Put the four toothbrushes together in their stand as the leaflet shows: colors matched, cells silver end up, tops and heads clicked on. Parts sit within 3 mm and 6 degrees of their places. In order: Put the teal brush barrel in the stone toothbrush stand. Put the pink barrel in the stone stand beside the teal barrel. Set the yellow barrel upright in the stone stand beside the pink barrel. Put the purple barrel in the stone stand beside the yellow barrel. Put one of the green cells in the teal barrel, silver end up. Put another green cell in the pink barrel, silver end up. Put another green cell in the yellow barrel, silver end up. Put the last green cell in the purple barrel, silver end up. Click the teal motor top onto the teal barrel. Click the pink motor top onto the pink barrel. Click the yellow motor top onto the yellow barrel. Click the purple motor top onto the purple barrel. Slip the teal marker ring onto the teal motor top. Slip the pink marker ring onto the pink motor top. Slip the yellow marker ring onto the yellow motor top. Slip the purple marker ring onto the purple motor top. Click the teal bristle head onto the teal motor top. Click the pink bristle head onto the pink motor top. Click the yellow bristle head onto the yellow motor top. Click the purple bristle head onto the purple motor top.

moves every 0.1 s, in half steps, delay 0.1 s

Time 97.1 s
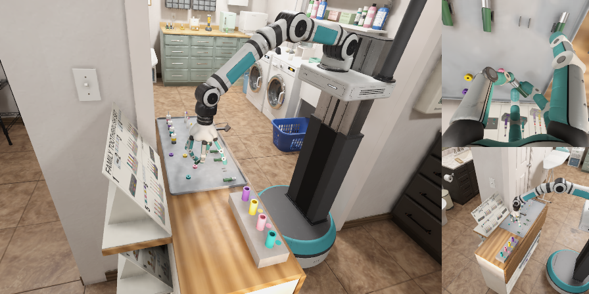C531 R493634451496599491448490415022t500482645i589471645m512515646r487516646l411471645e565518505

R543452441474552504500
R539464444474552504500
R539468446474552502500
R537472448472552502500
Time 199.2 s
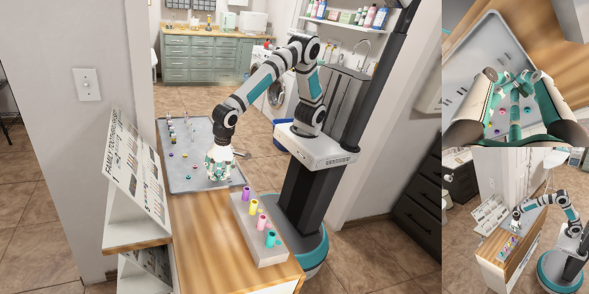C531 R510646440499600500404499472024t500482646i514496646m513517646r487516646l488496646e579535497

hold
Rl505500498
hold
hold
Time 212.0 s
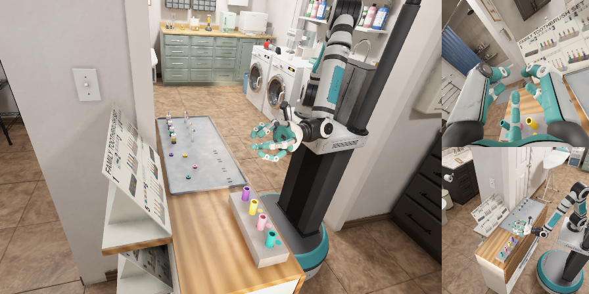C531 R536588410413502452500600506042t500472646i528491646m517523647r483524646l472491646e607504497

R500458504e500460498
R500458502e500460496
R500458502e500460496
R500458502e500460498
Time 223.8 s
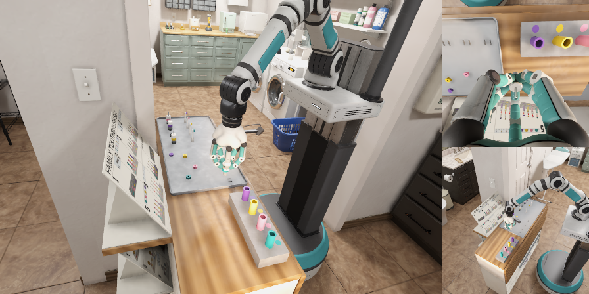C531 R515616414500600500439500421017t500485646i515496646m510514646r489515646l484495646e570494476

R555494411
R555496409
R555494409
R555494411
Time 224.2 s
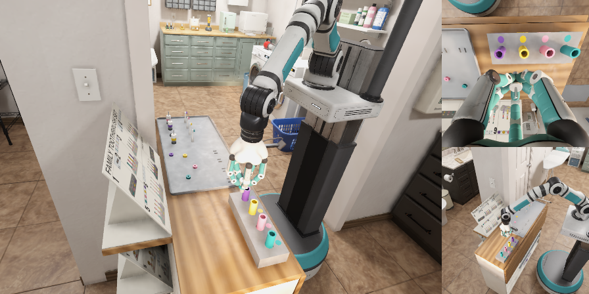C531 R528615393500600500439500421017t500485646i515496646m510514646r489515646l484495646e576500466

R555494411
R555494411
R549504419
R538524438
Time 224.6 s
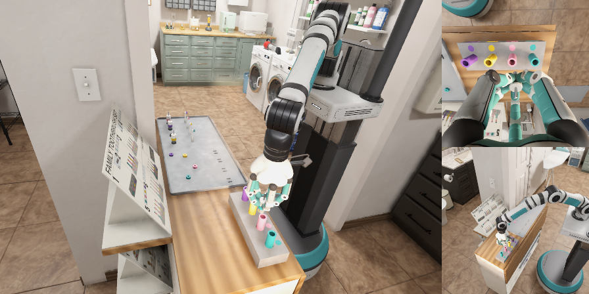C531 R542614370500600500439501421017t500485646i515496646m510514646r489515646l484495646e582513454

R524530465
R511520487
R504508500t500524484i468511473m478472473r523471473l533511473
hold
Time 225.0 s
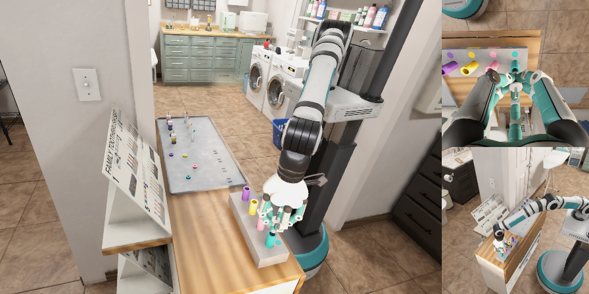C531 R546620363501600500439501421017t500485646i515496646m510514646r489515646l484495646e583519451

hold
hold
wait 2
R500496506
hold
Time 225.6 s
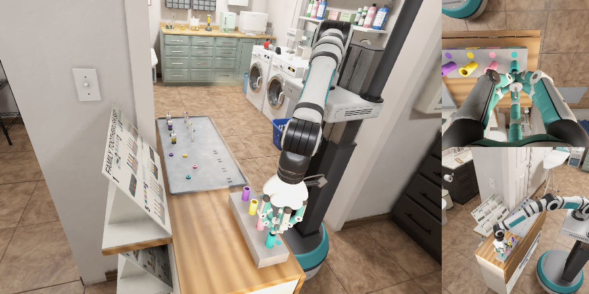C531 R546620363501600500439500421017t500485646i515496646m510514646r489515646l484495646e583519451

hold
R500498504
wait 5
R502500504
R502504504
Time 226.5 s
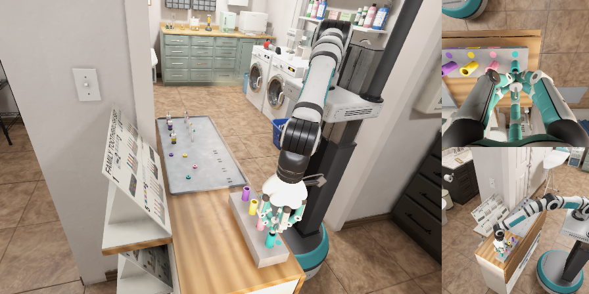C531 R546620363501600500439500421017t500485646i515496646m510514646r489515646l484495646e583519451

R502508504
R502508504
R502508504
R502508504
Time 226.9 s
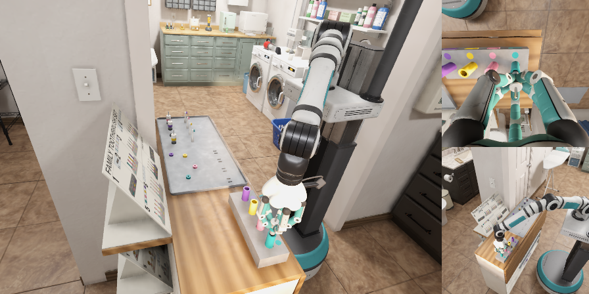C531 R546622364501600500439500421017t500485646i515496646m510514646r489515646l484495646e583520451

R502510504
R500508504
R500508504
R500508502
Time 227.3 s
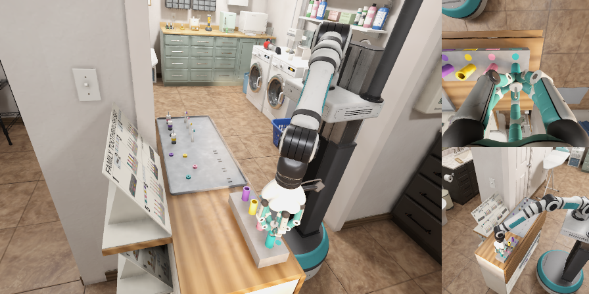C531 R546625364501600500439500421017t500485646i515496646m510514646r489515646l484495646e583521450

R502508502
R502508504
R502508504
R502512504
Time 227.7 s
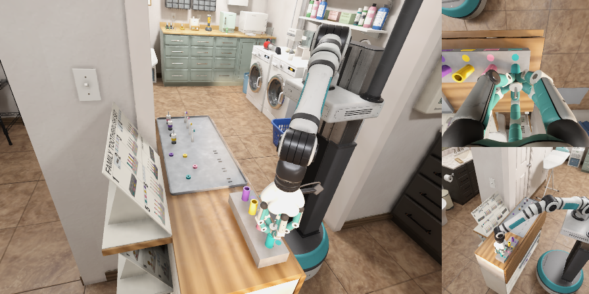C531 R546627364501600500439500421017t500485646i515496646m510514646r489515646l484495646e582522450

R502516504
R502520504t499523485m477473474r523472473l533511472
R500524504
R502528506502500500500t500525482i468510473m479471473r521471473l532510473
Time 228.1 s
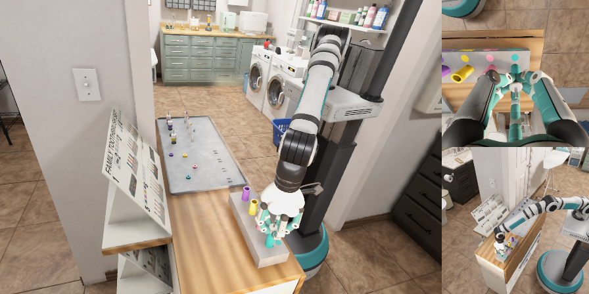C531 R546627363500600499439499421017t500486646i515496646m510514646r489515646l485495646e582523450

R500498504500500500500
R500498504
hold
hold
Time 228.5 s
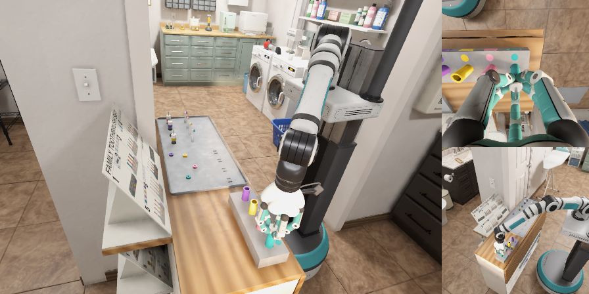C531 R546627363500600499439499421017t500486646i515496646m510514646r489515646l485495646e582523450

hold
hold
R502498504
hold
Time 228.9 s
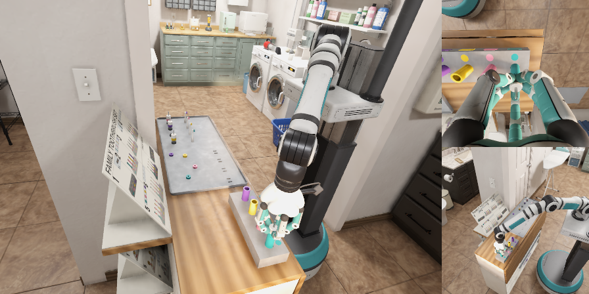C531 R546627363500600499439500421017t500486646i515496646m510514646r489515646l485495646e582523450

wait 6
Rt500522486i472509478m481475478r519475478l528509479
Rt500509495i487504493m491488493r509488493l513504493
Rt500499500i499500500m500499500r500499500l501500500
Ri501500500m500501500r500501500l499500500
Rt500500499r500501499
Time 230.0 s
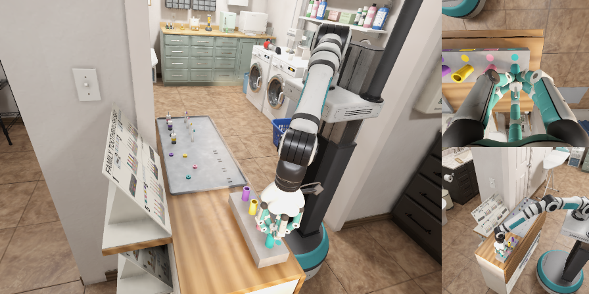C531 R546627363500600499439499421020t500483647i516495647m511515647r488515647l483494647e583522450

Rt500500499i500500499m500501499r500501499l500500499
Rt500499499i501500499m501501499r499501499l499500499
Rt500493500i506498500m503505500r497504500l495498500
Rt500489500i510497500m506508500r494508500l490497500
Rt500491500m504506500r496506500l492497500
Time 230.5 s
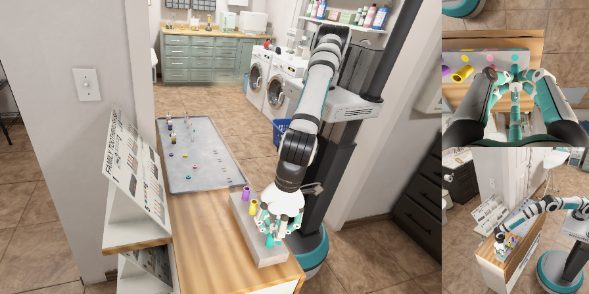C531 R546627363500600499439500421032t500477646i521493646m514519646r485520646l478493646e583522450

Rt500496500i505498500m502503500r498503500l496498500
Ri501499500r501500500
Rm499499500
R502492504
R500486504502500500500
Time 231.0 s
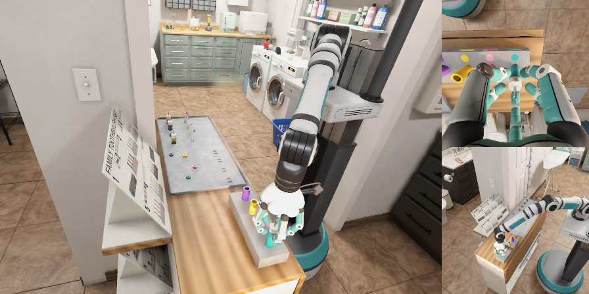C531 R546627363500600499439500421038t500473646i526491646m516522646r484523646l474491646e583522450

R500464506
R500438508
R488426529
R471432558
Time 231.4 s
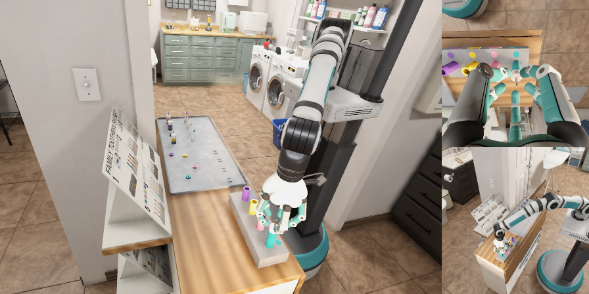C531 R546618365500600500439500421038t500473646i526491646m516522646r484522646l474491646e583518452

R461450580
R453474591500502500500
R452492595
R452500597
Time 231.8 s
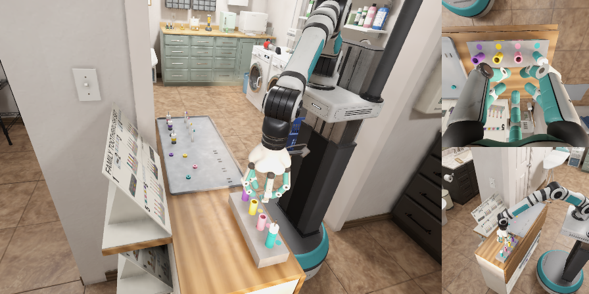C531 R534609385500600499438500421038t500473646i526491646m516522646r484522646l474491646e579500464

R452504597
R452504597
R452504597
R452506597
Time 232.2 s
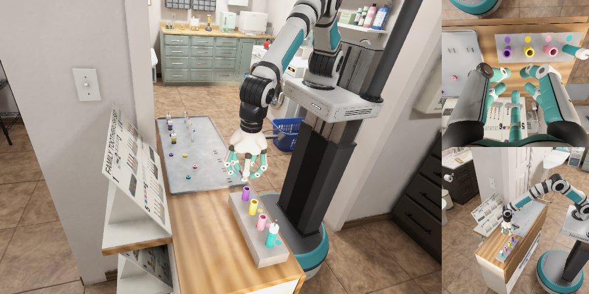C531 R524611403500600500438500421038t500473646i526491646m516522646r484522646l474491646e576494472

R452506597
R452506597502502500500
R452506597
R452506597
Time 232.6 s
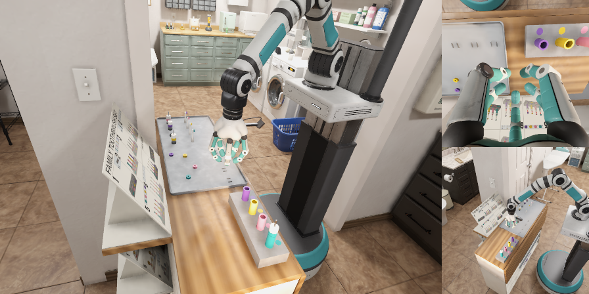C531 R513612424501600500438500422038t500473646i526491646m516522646r484522646l474491646e571489481

R452504595
R452504595500502502500
R452506597
R452506597
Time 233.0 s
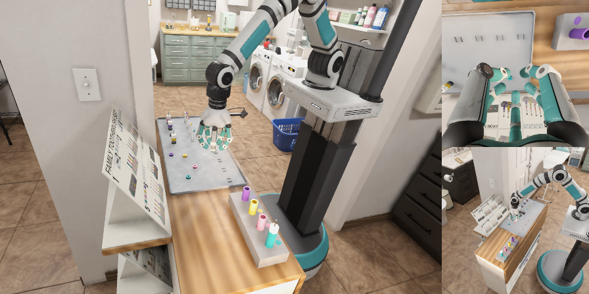C531 R500614447500600500437500422038t500473646i526491646m516522646r484522646l474491646e565487492

R452506597
R452506597
R452506595500502500500
R452506595
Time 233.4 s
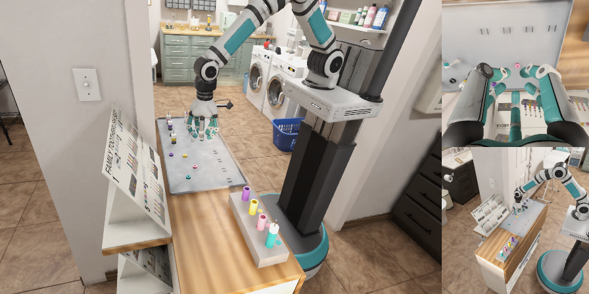C531 R490616465500600500437500423038t500473646i526491646m516522646r484522646l474491646e560487499

R452506597
R452506597
R452506597
R452506595
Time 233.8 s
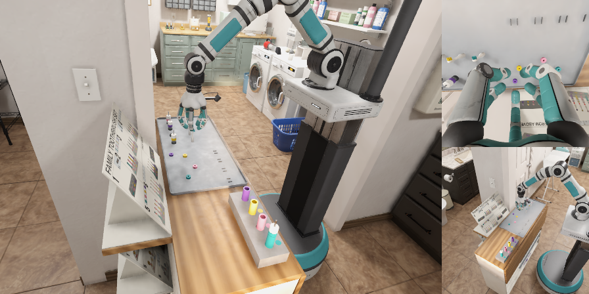C531 R477618488500600499436500423038t500473646i526491646m516522646r484522646l474491646e552490510

R454506595
R452506595502502502500
R452506595
R452508595500502500500
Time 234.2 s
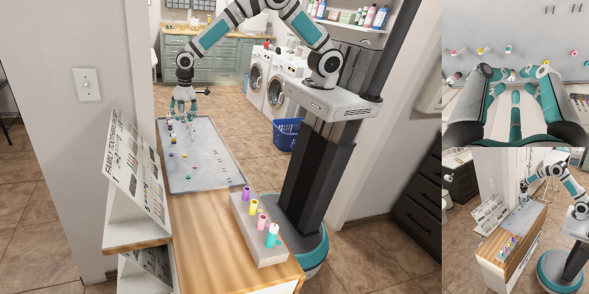C531 R466619507500600500436500423038t500473646i526491646m516522646r484522646l474491646e548494517

R452506595
R454506595
R454506595
R452506595
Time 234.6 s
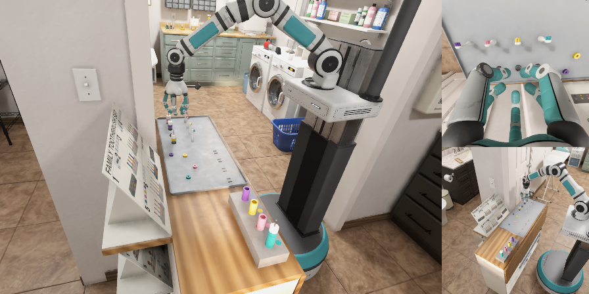C531 R455621527501600499435500424038t500473646i526491646m516522646r484522646l474491646e541502527

R452506595
R453508593
R462520576
R473534556
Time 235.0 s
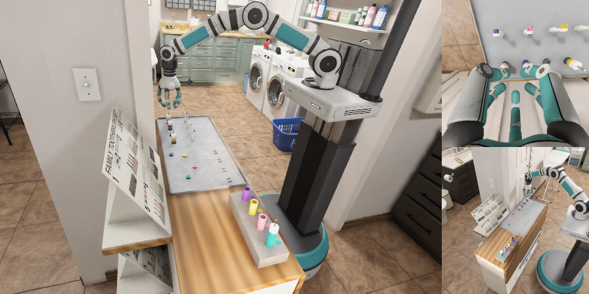C531 R443624549501600499435500424038t500473646i526491646m516522646r484522646l474491646e534517538

R486532529
R496520508
R502506500
hold
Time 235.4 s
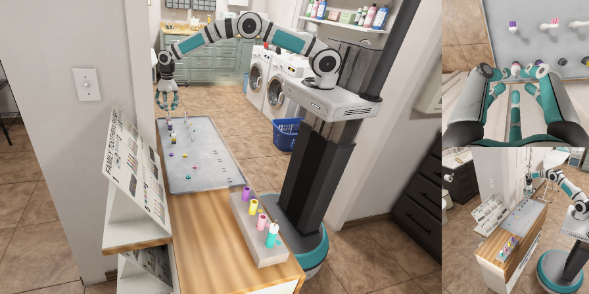C531 R441630553501600500435500424038t500473646i526491646m516522646r484522646l474491646e532523540

hold
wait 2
R504498496
R504498494
hold
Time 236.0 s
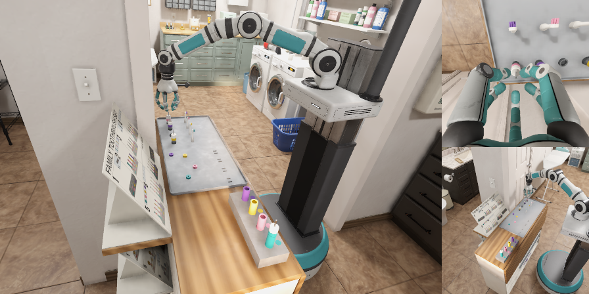C531 R441630553500600500435500424038t500473646i526491646m516522646r484522646l474491646e532523540

hold
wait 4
R502502500
R502508500
R502524502
